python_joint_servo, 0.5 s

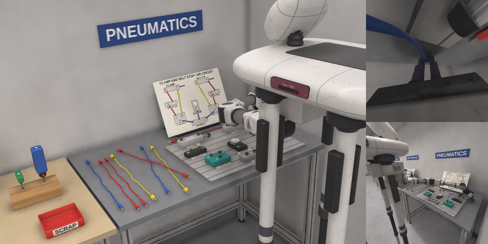R joints 4 78 90 64 119 47 -28, 852 -485 23, 44 -49 -76, 74 67 0, 14. Torso joints 678. Base. Camera -699 938 892, 79 -47 -39, -53 -85 -6
arm.servo_j([0.063, 1.361, 1.577, 1.116, 2.071, 0.815, -0.492])
arm.gripper.move(0.014)
torso.move(0.678)
base.move(0.000, 0.000, 0.000)

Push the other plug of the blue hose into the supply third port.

arm.servo_j([0.057, 1.377, 1.568, 1.130, 2.061, 0.833, -0.492])
arm.gripper.move(0.000)
